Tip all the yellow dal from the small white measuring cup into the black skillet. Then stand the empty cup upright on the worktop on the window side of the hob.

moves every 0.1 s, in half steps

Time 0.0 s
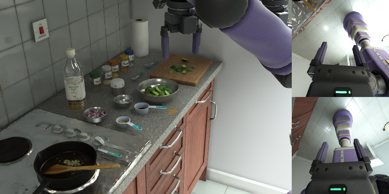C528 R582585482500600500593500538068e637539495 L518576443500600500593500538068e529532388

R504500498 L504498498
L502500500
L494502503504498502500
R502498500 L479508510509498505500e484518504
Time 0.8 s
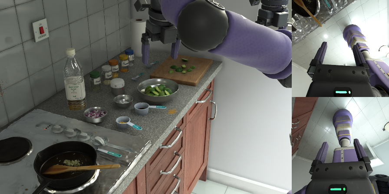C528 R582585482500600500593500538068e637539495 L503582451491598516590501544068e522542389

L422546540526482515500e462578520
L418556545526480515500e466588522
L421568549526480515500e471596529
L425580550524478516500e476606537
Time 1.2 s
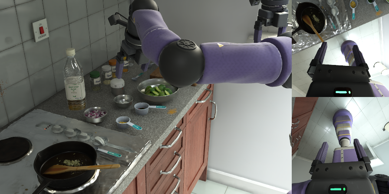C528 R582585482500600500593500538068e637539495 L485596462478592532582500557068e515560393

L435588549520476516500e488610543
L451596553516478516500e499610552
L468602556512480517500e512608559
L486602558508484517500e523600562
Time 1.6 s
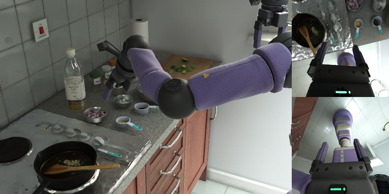C528 R582585482500600500593500538068e637539495 L474618474463585536572501569068e514584404

L504598558506488515500e533590565
L520590560504490516500e541580564
L534580559502494516500e545568564
L544568558499500514500e546558559
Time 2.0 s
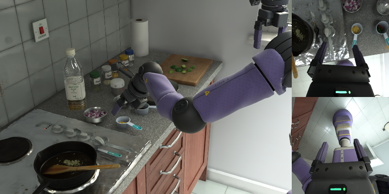C528 R582585482500600500593500538068e637539495 L479638488452580535568508573068e522601417

L548554553499502512500e546546554
L547542545501502510500e543534546
L542530538501504510500e536524538
L535518526e527516529
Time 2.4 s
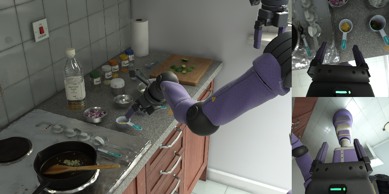C528 R582585482500600500593500538068e637538495 L488647498447577536568513572068e532609426

L524510516500502504500
L513504507
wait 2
L502496498
hold
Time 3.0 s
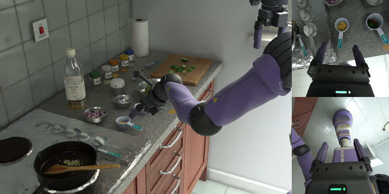C528 R582585482500600500593500538068e637539495 L490648499446576537569514571068e534611428

hold
L506494495
hold
hold
hold
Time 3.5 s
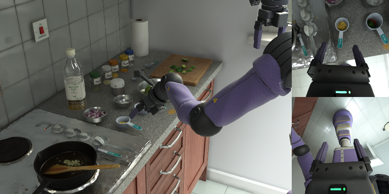C528 R582585482500600500593500538068e637539495 L490648499446576537569514571068e534611428

L504516498500500500471
L504534498
L500544498
L494548503
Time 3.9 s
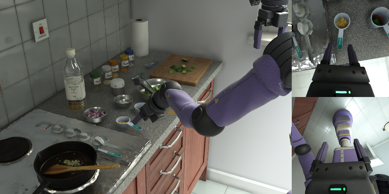C528 R582585482500600500593500538068e637539495 L489656499446576537569514571039e535612429

L489542507
L485532510
L489522507
L494512505
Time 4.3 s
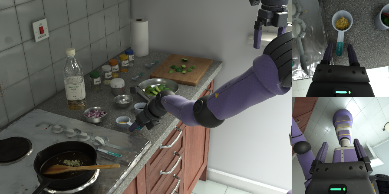C528 R582585482500600500593500538068e637539495 L486664501447576537569514571039e537610436

L498502500
hold
L504496498
L504496498500500502461
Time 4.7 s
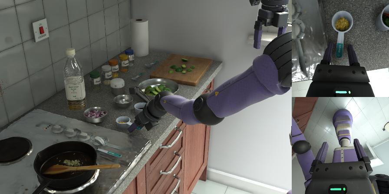C528 R582585482500600500593500538068e637538495 L486664502446576537569514571039e537609437

L504496498
L504496498500500500500
hold
hold
hold
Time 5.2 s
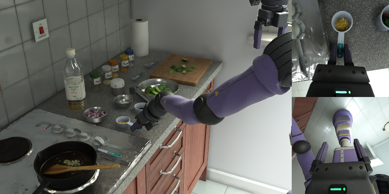C528 R582585482500600500593500538068e637539495 L485664502446576537569514571017e537609438

L504494496
L504484496
L504472498
L504460498
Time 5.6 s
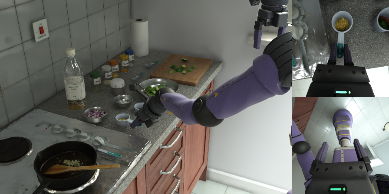C528 R582585482500600500593500538068e637539495 L486660502446576537569514571017e536609436

L504454496
L504456496
L504462500
L502476498
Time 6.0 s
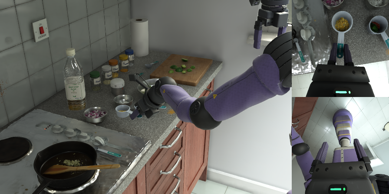C528 R582585482500600500593500538068e637539495 L486652502446576537569514571017e534609433

hold
hold
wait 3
L506498499
hold
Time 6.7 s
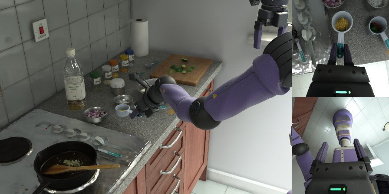C528 R582585482500600500593500538068e637539495 L486652502446576537569514571017e534609432

L504498498
hold
hold
L494484479500502500500
L481472456500504500500
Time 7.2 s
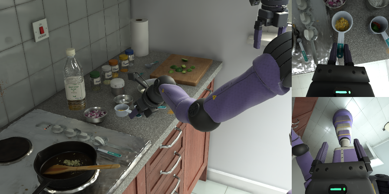C528 R582585482500600500593500538068e637539495 L484650499447576537570514571017e533609430

L469470435500506500500
L461468420500506500500
L459470412500506500500
L458476408498506500500
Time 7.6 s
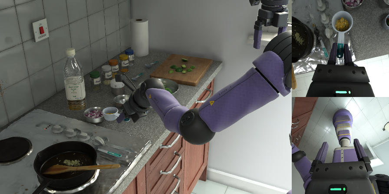C528 R582585482500600500593500538068e637539495 L475644481449576540573514567017e526607414

L456480404494506503500
L454484402490506503500
L453486400484506502500
L455488400478506502500
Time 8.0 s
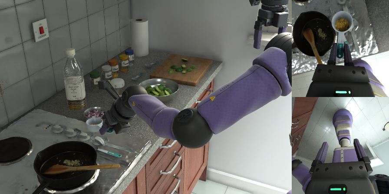C528 R582585482500600500593500538068e637539495 L465641460450579536577521561017e522597398

L458488410472506503500
L464488421466506504500
L471488437462506506500
L479490452462508506500
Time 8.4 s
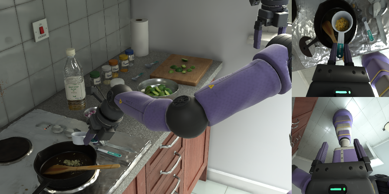C528 R582585482500600500593500538068e637539495 L457639445449584517579537549017e518588394

L482494466464510506500
L485496475467510508500
L490498483467512510500
L495502490467514510500
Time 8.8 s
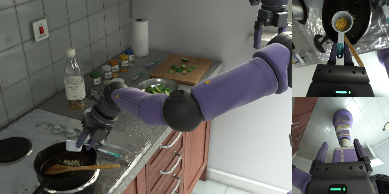C528 R582585482500600500593500538068e637539495 L453639440445584499580553530017e517587399

L496504498469516509500
L496504504469516509500
L499506506469516511500
L501508506471518511500
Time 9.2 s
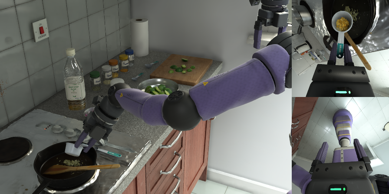C528 R582585482500600500593500538068e637539495 L452641442438577487578563505017e517591405

L503508506471518513500
L503508506471518515500
L503506508471516515500
L503504510471516515500
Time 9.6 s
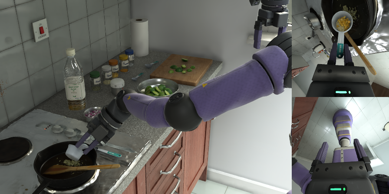C528 R582585482500600500593500538068e637539495 L451643443428566479569569480017e518594409

L503502510472518517500
L505500510474518517500
L507498509474516519500
L509494509474516521500
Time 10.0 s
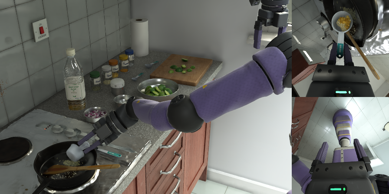C528 R582585482500600500593500538068e637539495 L452643446417550477555571457017e520598413

L509492509476516521500
L509492507476518521500
L511494507476518521500
L511496507476516523500
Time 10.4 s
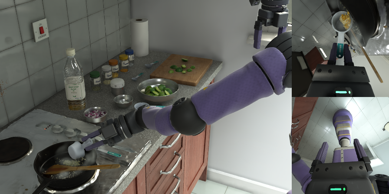C528 R582585482500600500593500538068e637539495 L453642448407532481536569437017e521600414

L511496507476516525500
L513496507478516524500
L515498506480516524500
L515498505480516524500
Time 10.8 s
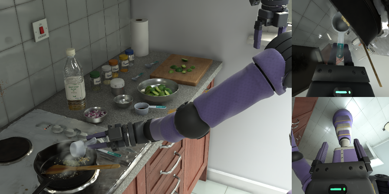C528 R582585482500600500593500538068e637539495 L455642450401511490515562423017e524603415

L512500503480516524500
L512500503482516524500
L512500503488512519500
L510500499491508513500
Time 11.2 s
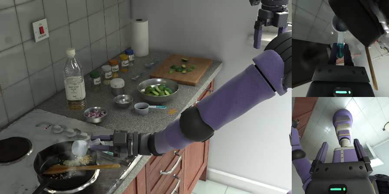C528 R582585482500600500593500538068e637539495 L457643451400494500497553415017e527607417

L508498499495504507500
L504496500498502502500
hold
L504496498
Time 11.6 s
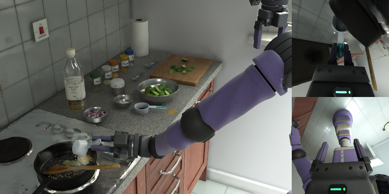C528 R582585482500600500593500538068e637539495 L457643452400492502495552415017e527607417

hold
hold
L502486496504496496500
L502474496509492489500
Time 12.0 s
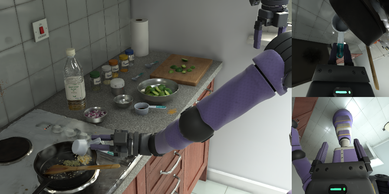C528 R582585482500600500593500538068e637539495 L457642451400495499498554416017e526606416

L502466500512490485500
L502462502514488482500
L505462506516486478500
L507464511518484476500
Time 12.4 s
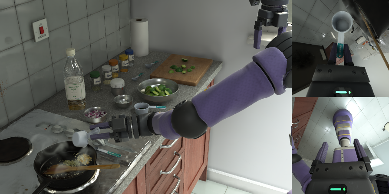C528 R582585482500600500593500538068e637539495 L457634452401512490516562423017e522601412

L508468515520484476500
L510472519524484477500
L512476523524484477500
L515482525524484477500
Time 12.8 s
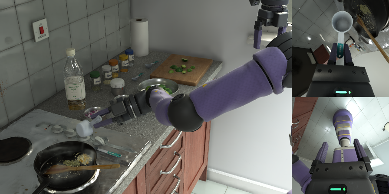C528 R582585482500600500593500538068e637539495 L459629457407532481537569438017e520598414

L517488528524484477500
L519490530524484479500
L522494534526484479500
L524498534526484481500
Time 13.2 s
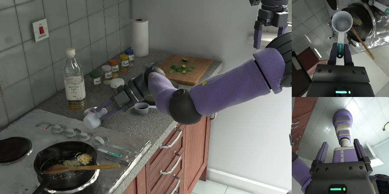C528 R582585482500600500593500538068e637539495 L463628465417551478555572457017e521598421

L524502536526486481500
L524506538528486481500
L526508539528484483500
L528510539529484485500
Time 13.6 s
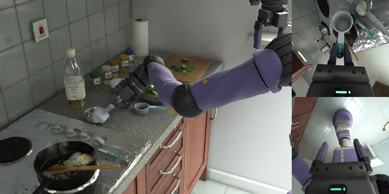C528 R582585482500600500593500538068e637539495 L468630474428567482569569480017e523598429

L528512539529484485500
L528514539531484485500
L530516539531484487500
L530518537531484487500
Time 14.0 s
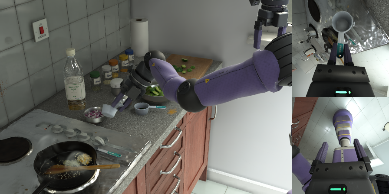C528 R582585482500600500593500538068e637539495 L474634484438578490578563505017e527599436

L528520537531486487500
L528520537531486489500
L528520535531484491500
L528522533533484492500
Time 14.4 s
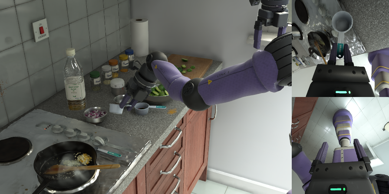C528 R582585482500600500593500538068e637538495 L479639492445584503581552529017e530600440

L525524532533484492500
L525526530531484493500
L523526528532484495500
L523528526534486494500
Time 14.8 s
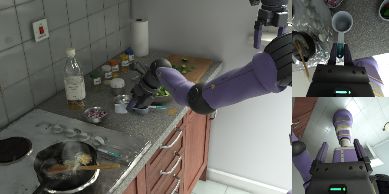C528 R582585482500600500593500538068e637538495 L484645500448584517578538550017e534604441

L520528522534486494500
L518526520532484497500e512510501
L518528518530486499500
L516528516528488499500
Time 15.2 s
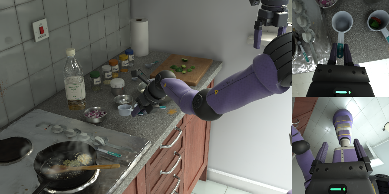C528 R582585482500600500593500538068e637538495 L487652505448579531572522566017e537607440

L512528515522490500500
L511534513516492500500
L509534507510494501500
L506532501
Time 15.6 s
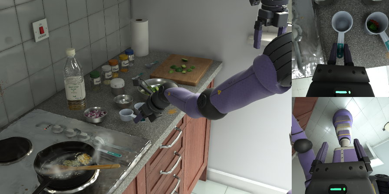C528 R582585482500600500593500538068e637538495 L488661508446576536568514572017e540608442

L506524497
L506514495
L506504495
L506498495
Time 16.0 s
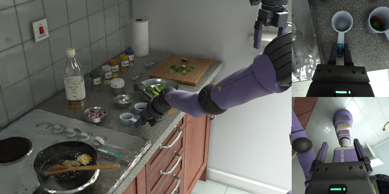C528 R582585482500600500593500538068e637538495 L488664508445575537568514572017e541607445

hold
hold
hold
L504496496500500500519
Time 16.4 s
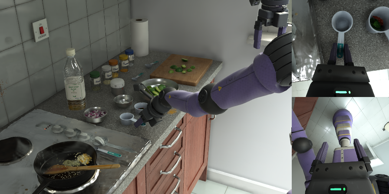C528 R582585482500600500593500538068e637538495 L488664508445575536568514572017e541606446

hold
hold
hold
L506494495500500500533
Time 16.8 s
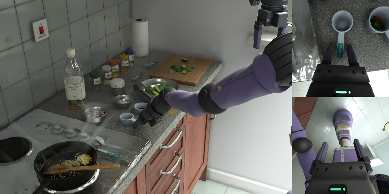C528 R582585482500600500593500538068e637538495 L488664508446576536568514572043e541606446

L506482495
L505464493
L507446491
L511432489
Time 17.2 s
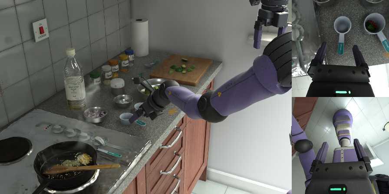C528 R582585482500600500593500538068e637538495 L489656507446576536568514572068e540609441

L516428484
L518428484
L516438484
L515450486
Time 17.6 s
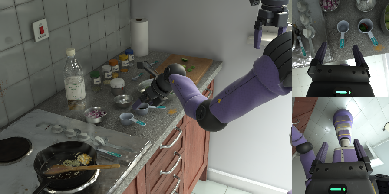C528 R582585482500600500593500538068e637538495 L493641504446576537568514572068e539612434

L509470491
L506488495
hold
hold
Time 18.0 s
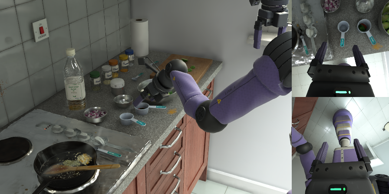C528 R582585482500600500593500538068e637538495 L493639503446576536568514572068e538612433

hold
hold
hold
hold
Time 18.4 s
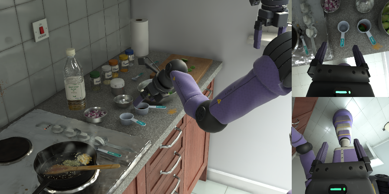C528 R582585482500600500593500538068e637538495 L493639503446576536568514572068e538612433

hold
hold
hold
hold
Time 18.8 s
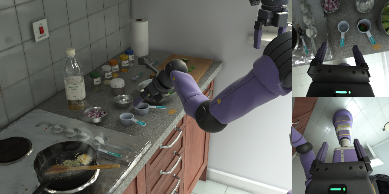C528 R582585482500600500593500538068e637538495 L493639503446576536568514572068e538612433

hold
hold
hold
hold
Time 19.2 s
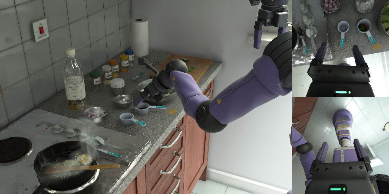C528 R582585482500600500593500538068e637538495 L493639503446576536568514572068e538612433

hold
hold
hold
hold
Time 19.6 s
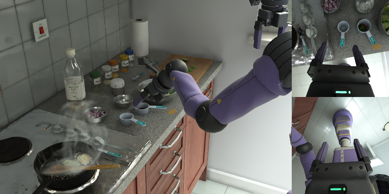C528 R582585482500600500593500538068e637538495 L493639503446576536568514572068e538612433

hold
hold
hold
hold
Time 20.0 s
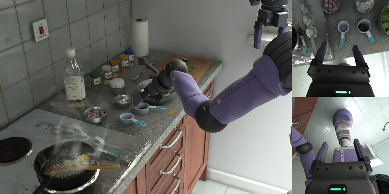C528 R582585482500600500593500538068e637538495 L493639503446576536568514572068e538612433

hold
hold
hold
hold
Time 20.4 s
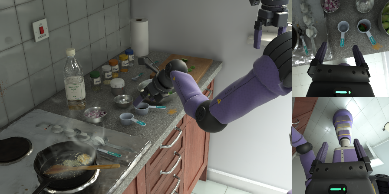C528 R582585482500600500593500538068e637538495 L493639503446576536568514572068e538612433

hold
hold
hold
hold
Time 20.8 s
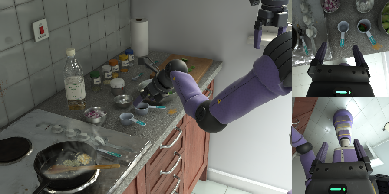C528 R582585482500600500593500538068e637538495 L493639503446576536568514572068e538612433

hold
hold
hold
hold
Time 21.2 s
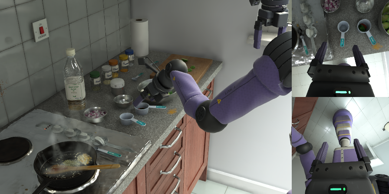C528 R582585482500600500593500538068e637538495 L493639503446576536568514572068e538612433

hold
hold
hold
hold
